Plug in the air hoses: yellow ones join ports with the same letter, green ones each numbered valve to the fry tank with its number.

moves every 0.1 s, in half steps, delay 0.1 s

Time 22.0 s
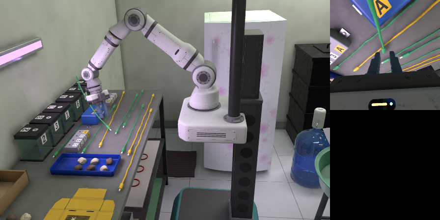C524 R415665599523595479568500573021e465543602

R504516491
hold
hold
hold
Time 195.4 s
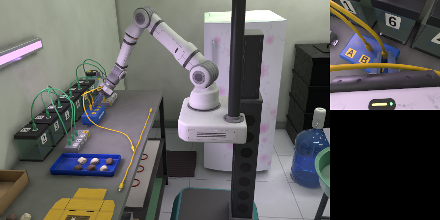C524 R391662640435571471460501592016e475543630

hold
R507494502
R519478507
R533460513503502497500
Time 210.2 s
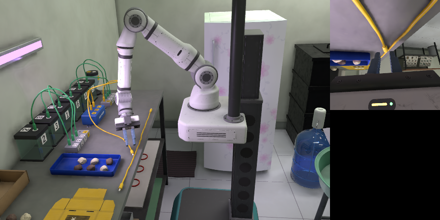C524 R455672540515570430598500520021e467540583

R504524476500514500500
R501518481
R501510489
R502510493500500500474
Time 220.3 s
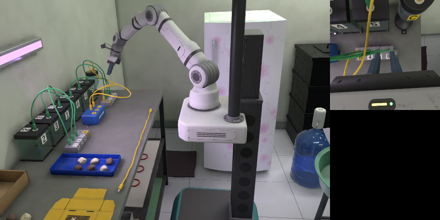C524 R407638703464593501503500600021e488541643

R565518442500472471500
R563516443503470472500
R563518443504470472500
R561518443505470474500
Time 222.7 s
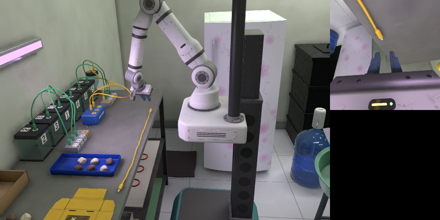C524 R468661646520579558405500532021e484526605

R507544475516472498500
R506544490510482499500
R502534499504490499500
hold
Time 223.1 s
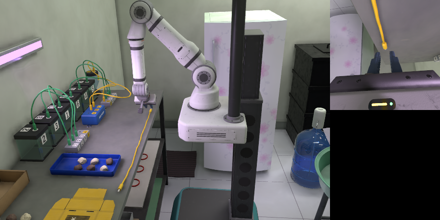C524 R470670640509571570401500513021e471536599

hold
hold
R501500502
R501502504
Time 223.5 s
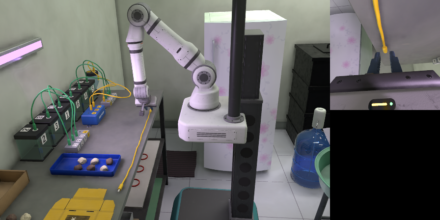C524 R470672641509571570401500512021e470537599

R503510512
R504520522502498501500
R503524526
R502522522500498500500
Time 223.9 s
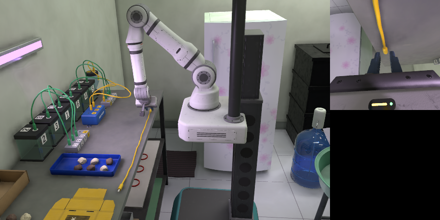C524 R471674644508571570401500511021e468540603

R503516518
R502512514
hold
R501502502
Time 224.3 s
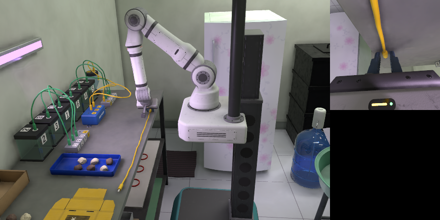C524 R471677647508571570401500511021e466543606

hold
R501500502500500500479
hold
hold
hold
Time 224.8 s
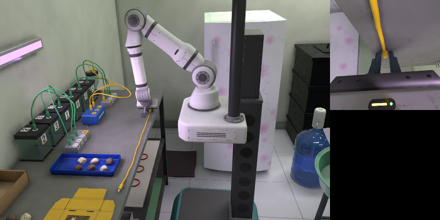C524 R471677647508571570401500511011e466542606

hold
hold
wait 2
R496476495498502501500
R490452488494506502500
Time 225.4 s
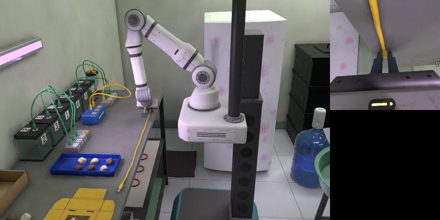C524 R471677647508571570401500511011e467541606

R483432476486516502500
R472428466478522504500
R462430461471526506500
R459432460469526509500
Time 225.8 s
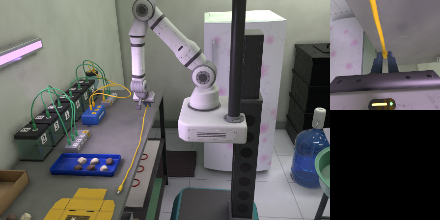C524 R467664642513578561402500522011e483526602

R460434461467524509500
R459432464466522512500
R453430466465520514500
R447430467465518516500
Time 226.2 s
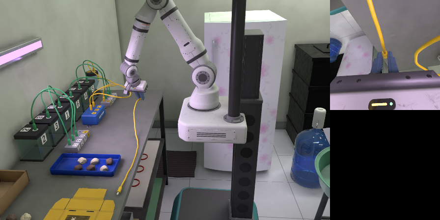C524 R458650634516590540407500538011e498517600

R439434469465516516500
R432438472465516516500
R423444470466514518500
R418450467466514520500
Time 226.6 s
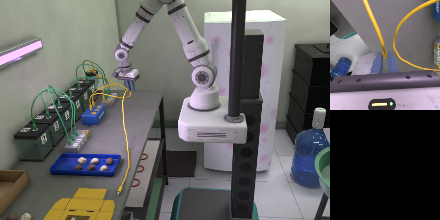C524 R446637628509598516412500548011e505514601

R417458463467514522500
R416468461467514522500
R418480455467514522500
R420492446467514524500
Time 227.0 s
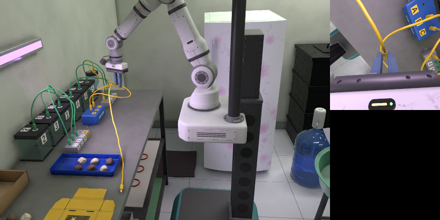C524 R429629621495600493417500556011e502515602

R427510433469514523500
R431526426470516525500
R435542419472518525500
R438552414472518527500
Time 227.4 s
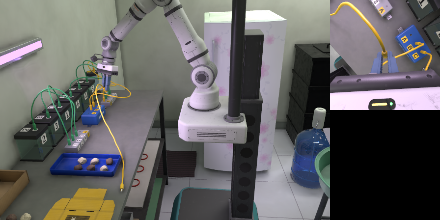C524 R414632607477594474424500565011e496518603

R437560412474518524500
R437566418476520524500
R433570425479520523500
R432570436482522524500
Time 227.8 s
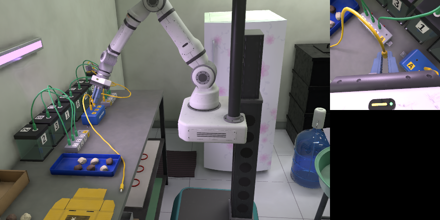C524 R401644590459583462433500574011e484526601

R436566450485520521500
R444562464488518516500
R459552474493512510500
R474544482496508507500
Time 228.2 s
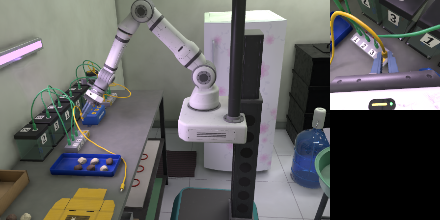C524 R389656581444573461443500582011e471536598

R487536489
R493530496499502502500
hold
R502506499
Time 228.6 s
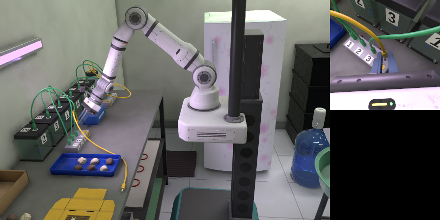C524 R386663579441571461445500584011e467541597

hold
hold
hold
hold
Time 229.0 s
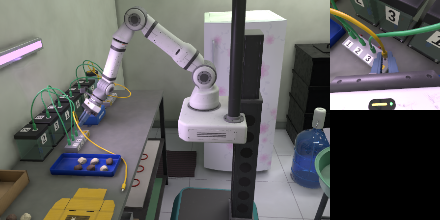C524 R386663579441571461445500583011e467540597

hold
R502506499498500499500
R501512498497500497500
R502514499497500497500
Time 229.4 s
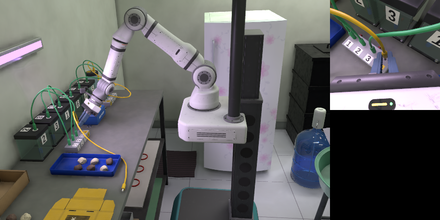C524 R386663579441571461445500584011e466541598

R502512499
R502514499
R500516500
R500520500501500498500
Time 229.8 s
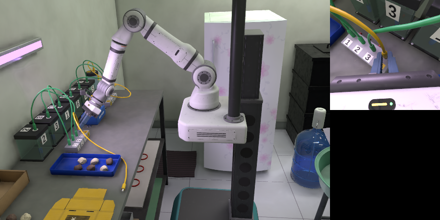C524 R386667579442571460445502584011e464543598

R500524500
R499534498503500495500
R499540498504500493500
R499540498
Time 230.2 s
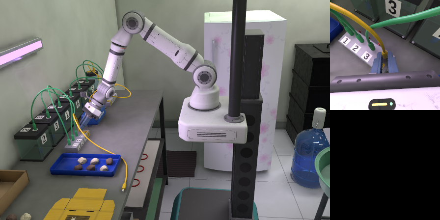C524 R386669579442571460445502583011e463545598

R499542498
hold
R502534499
R502522499502502493500
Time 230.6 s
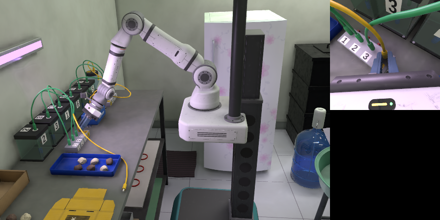C524 R386670579442571460445502583011e462546598

R504512501501502496500
R504504501499500498500
R504498501500500500500
hold
